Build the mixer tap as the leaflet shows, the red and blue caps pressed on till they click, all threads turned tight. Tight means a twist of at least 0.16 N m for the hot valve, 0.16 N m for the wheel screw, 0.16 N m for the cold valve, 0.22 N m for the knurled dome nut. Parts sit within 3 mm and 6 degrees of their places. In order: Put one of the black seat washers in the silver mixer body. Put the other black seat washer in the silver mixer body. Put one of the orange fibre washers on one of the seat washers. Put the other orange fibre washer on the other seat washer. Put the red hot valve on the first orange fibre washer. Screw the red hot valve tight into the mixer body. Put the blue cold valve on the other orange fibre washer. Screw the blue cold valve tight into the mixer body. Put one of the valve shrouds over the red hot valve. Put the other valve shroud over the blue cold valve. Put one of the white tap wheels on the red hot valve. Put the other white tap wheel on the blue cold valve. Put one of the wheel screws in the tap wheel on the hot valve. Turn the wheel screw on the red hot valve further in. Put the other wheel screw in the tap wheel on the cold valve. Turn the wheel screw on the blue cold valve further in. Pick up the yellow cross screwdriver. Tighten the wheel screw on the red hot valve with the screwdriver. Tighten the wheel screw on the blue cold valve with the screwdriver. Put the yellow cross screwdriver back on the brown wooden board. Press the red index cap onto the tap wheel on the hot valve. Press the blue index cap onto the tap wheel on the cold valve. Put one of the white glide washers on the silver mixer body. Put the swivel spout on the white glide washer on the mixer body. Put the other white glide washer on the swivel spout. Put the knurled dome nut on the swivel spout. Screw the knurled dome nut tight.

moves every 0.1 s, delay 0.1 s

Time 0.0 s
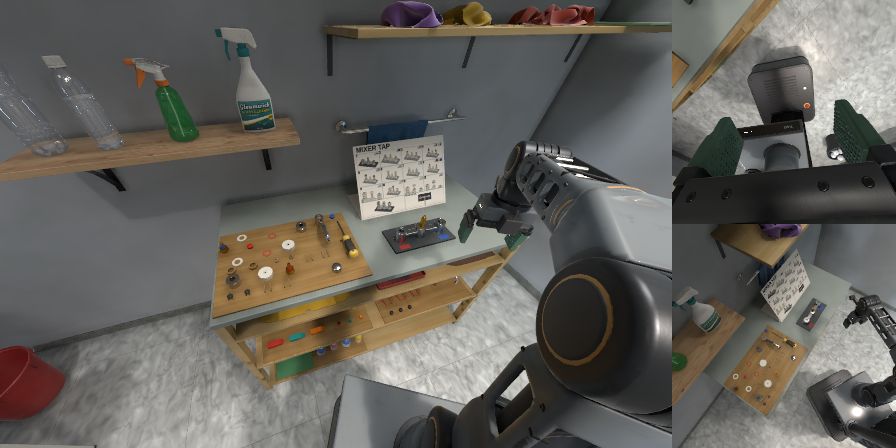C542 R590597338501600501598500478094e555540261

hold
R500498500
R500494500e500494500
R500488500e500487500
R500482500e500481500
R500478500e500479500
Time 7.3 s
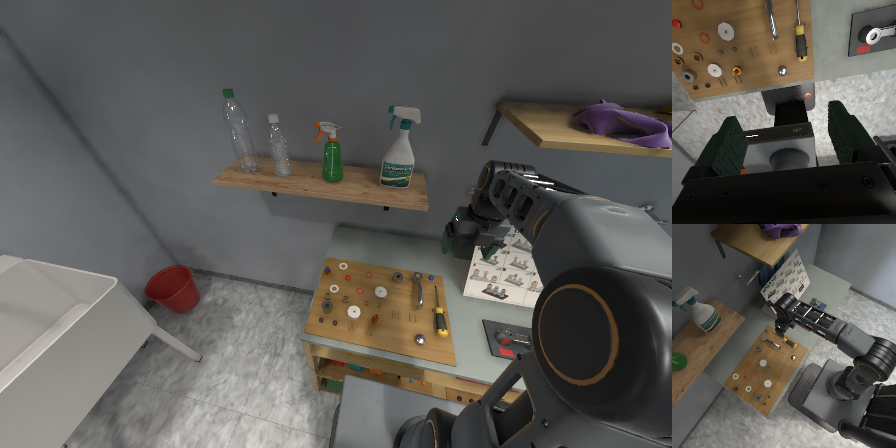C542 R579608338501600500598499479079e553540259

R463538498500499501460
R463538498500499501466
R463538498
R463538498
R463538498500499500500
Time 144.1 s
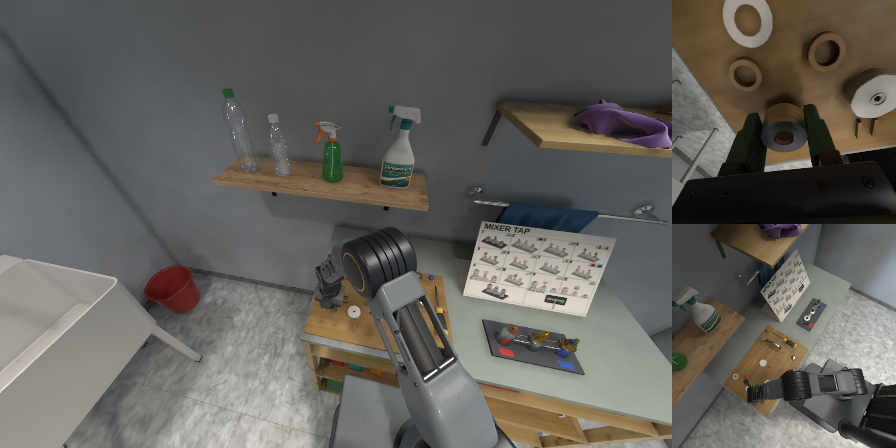C542 R498692348499600500596501471040e519574305

R550484491
R552488490500499499500
R552491490
R553492490
R554492490
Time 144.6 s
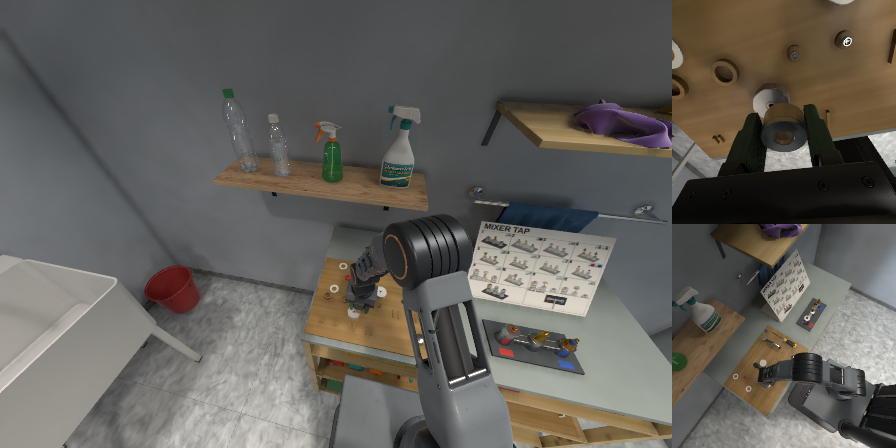C542 R525685343499600500596501472040e534563301

R554492490500499500500
R553492490
R553492491
R553492491
R553493490499499499500
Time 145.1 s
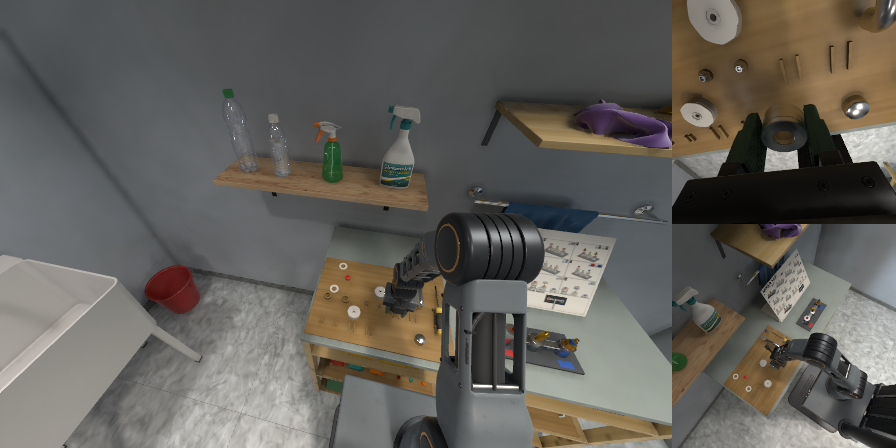C542 R555681337499600501596501473040e551557297

R553493491
R554492491500499500500
R554492491
R554492491
R553492491500499499500
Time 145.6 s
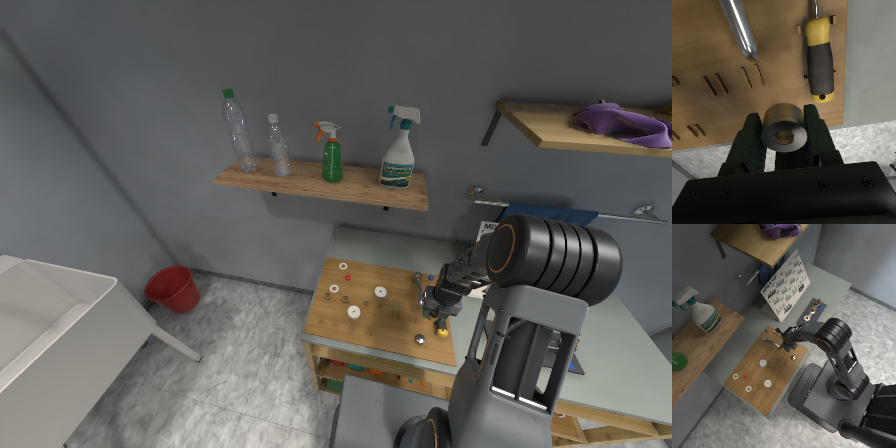C542 R581677332499600501597501474040e566554291

R553492491
R554492491
R554492491
R554493491
R554493491500499499500
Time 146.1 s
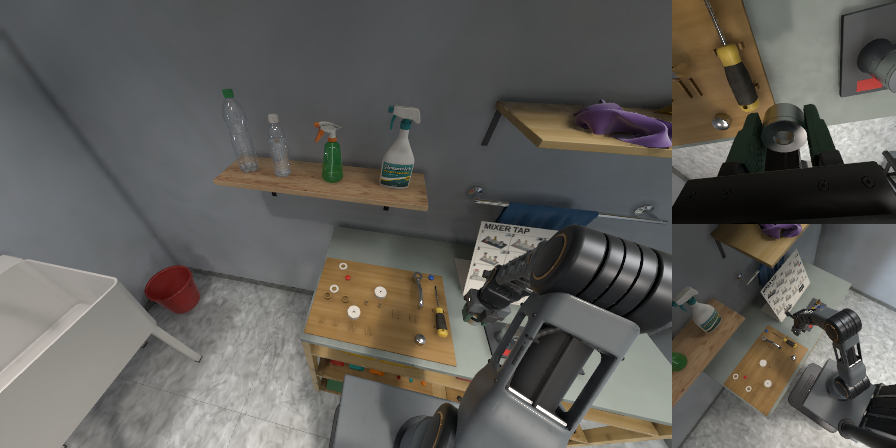C542 R612672326499600501597501475040e578555285

R554492491
R554492491
R554492491500499500500
R554493490
R554493490
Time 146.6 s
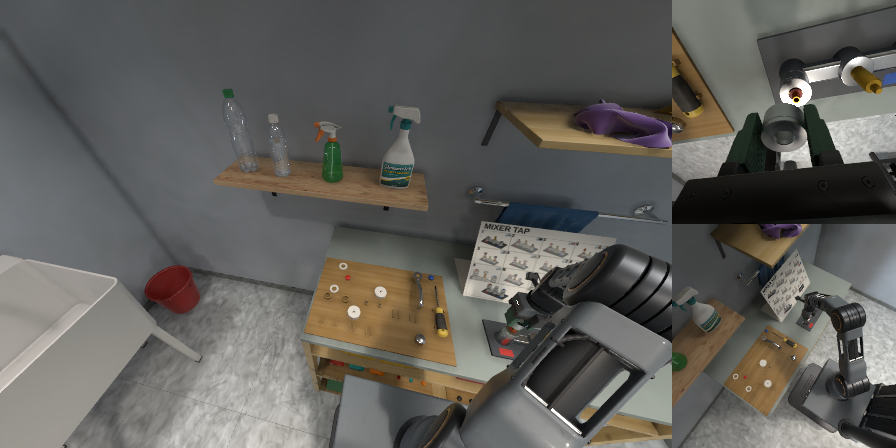C542 R642668321499600501597501477040e591561282

R553492491500499499500
R553492491
R553493491
R551496491
R547499492500499500500
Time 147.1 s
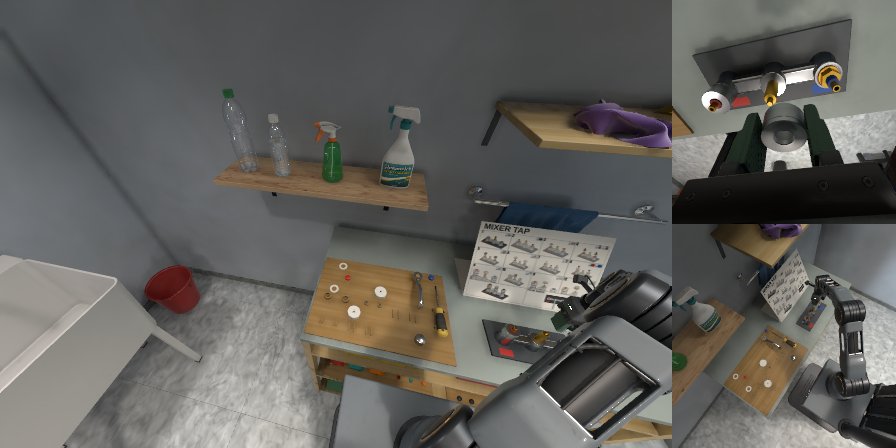C542 R671664315499600500597501478040e604572279

R535504494
R522509496500500499500
R510507499
hold
hold
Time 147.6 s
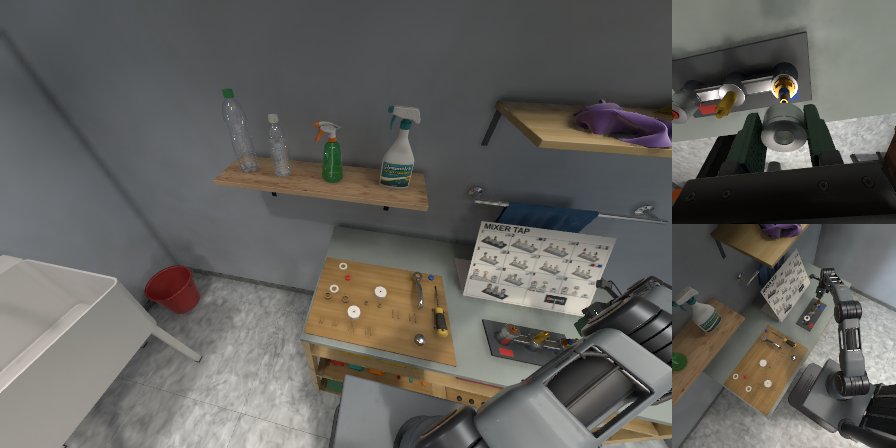C542 R685666313500600500598500478040e613586278

hold
hold
R499509499
R499518498
R499524498
R499525499
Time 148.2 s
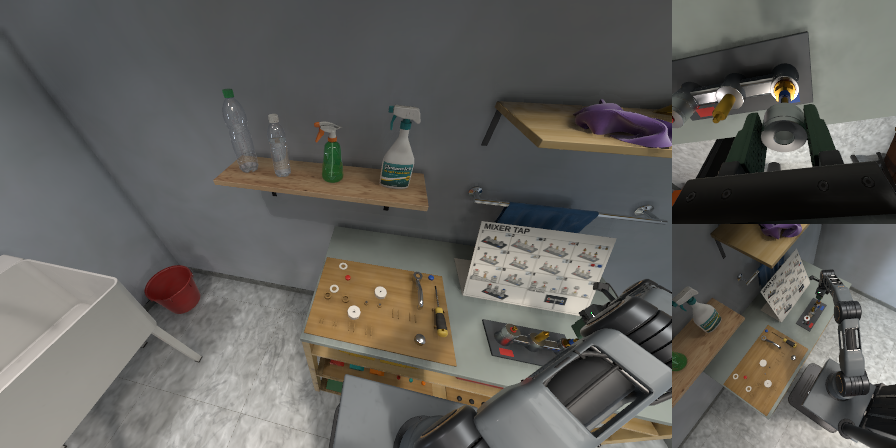C542 R684670312500600500598500478040e614587278

R499522499
R500518499
R500514499
R500511500
R500509500
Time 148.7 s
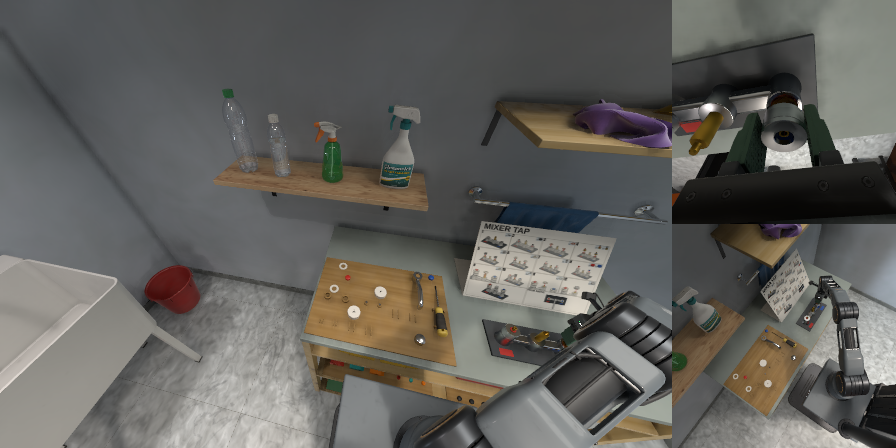C542 R684681312500600500598500478040e616593279

R500507500
R500504500
hold
hold
hold
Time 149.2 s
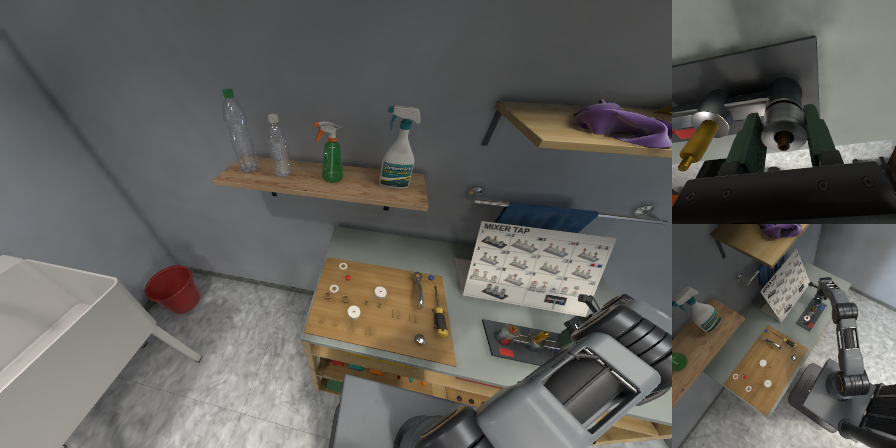C542 R684684312500600500598500478040e617595279

R500501500
R500503500500500500510
R500503500500500500509
hold
hold
R500498500
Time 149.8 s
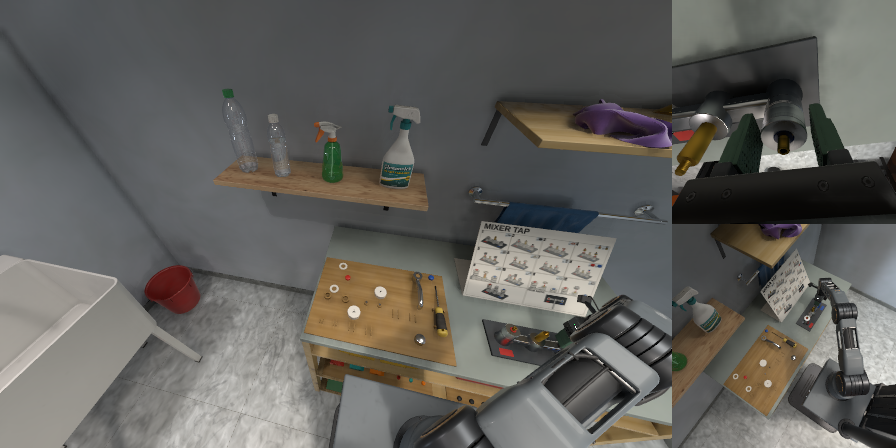C542 R684685312500600500598500478050e617595280

R500486500
R498473501500500500504
R491467503500499500500
R482469507500498500500
R468477512500497500500
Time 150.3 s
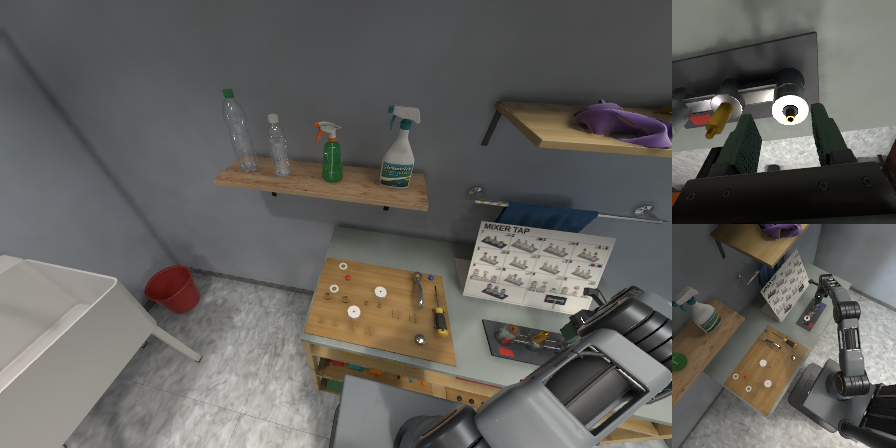C542 R681674313500600500598500479053e614588279

R456487516500497500500
R450495518500497500500
R449500518500497501500
R449504518499497501500
R450505519499497500500
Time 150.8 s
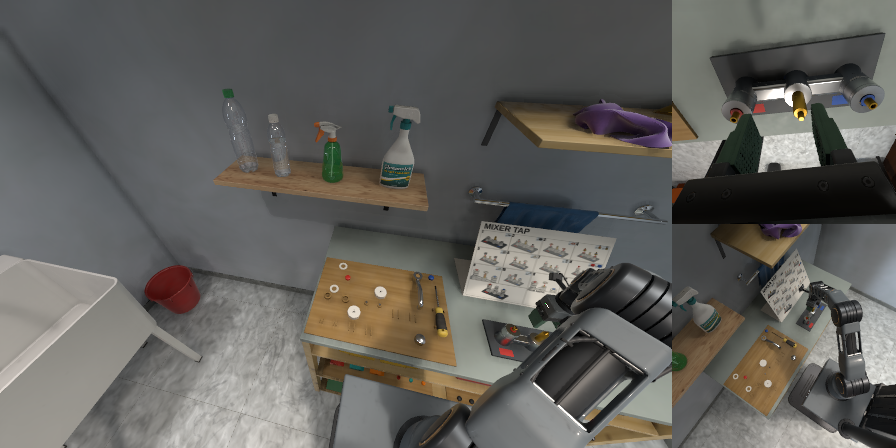C542 R657670322500600501599500485053e602571282

R450506519500497500500
R450506518501497501500
R450507518500497501500
R450507518500497500500
R450507518500497500500
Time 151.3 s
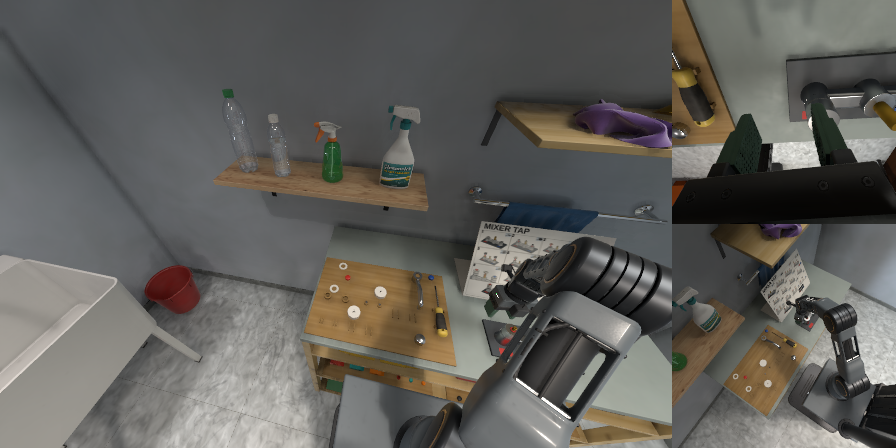C542 R629673332500600500600500491053e589564288

R450507518500497501500
R450506519500497501500
R450506519500497500500
R449507518500497500500
R450507518500497501500
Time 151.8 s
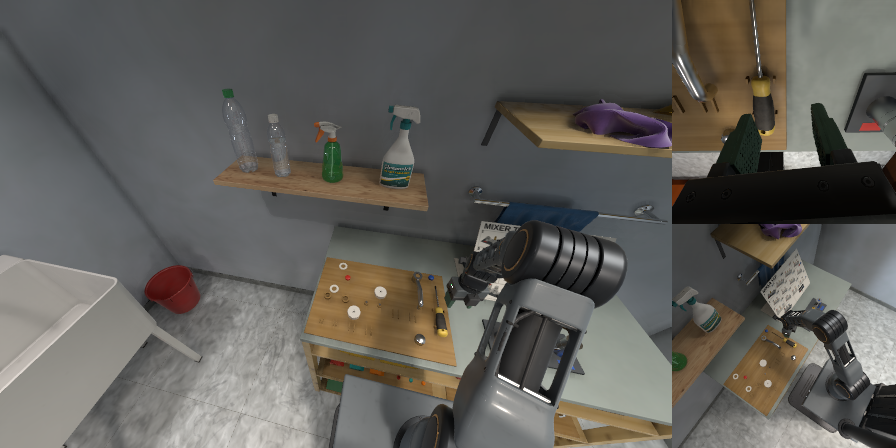C542 R602677343501600500600499496053e577561295

R450507518500497501500
R450507519500497500500
R450507519500497500500
R450507519501496501500
R450507518501496501500
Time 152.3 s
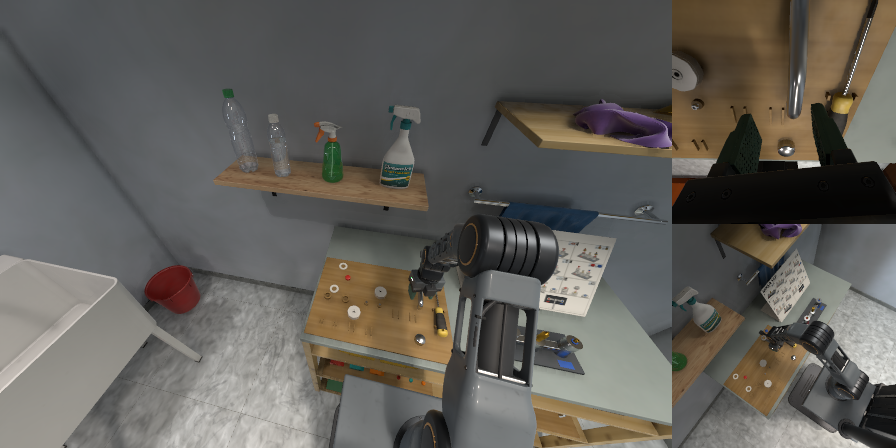C542 R574681353501600500600499502053e563563302

R450508518500497500500
R453509518500498500500
R457512516500497501500
R469514512
R482513507
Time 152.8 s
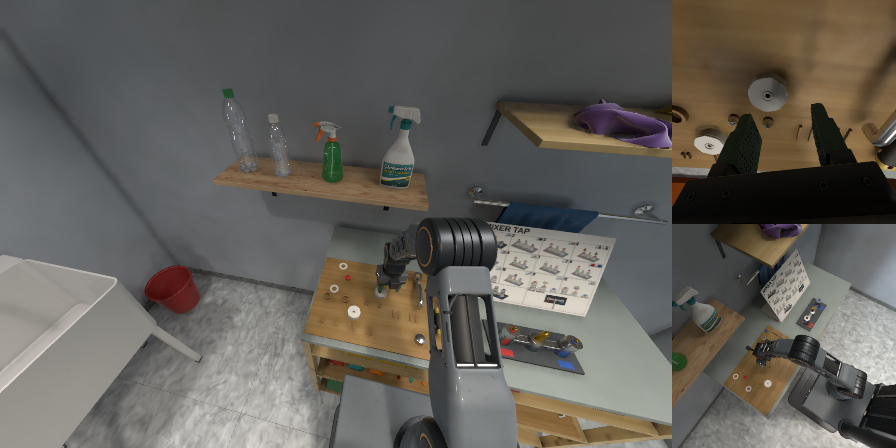C542 R549686362500600500600500508053e549569309

R493508503
R498503501500499500500
hold
hold
R501508501501502500500
